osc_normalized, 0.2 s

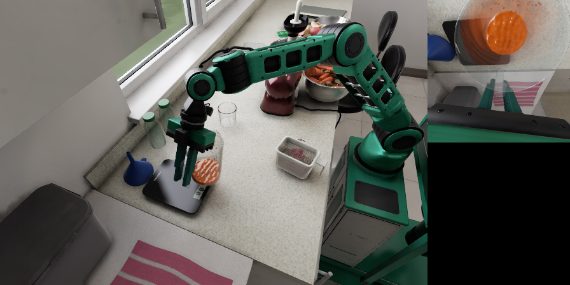R 858 470 1057, 8 48 -87, -98 20 2, 22. Camera 585 756 1603, 33 -60 -73, -91 -41 -7

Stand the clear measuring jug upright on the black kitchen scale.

[0.224, 0.057, -0.048, -0.083, 0.005, -0.051, 1.00]
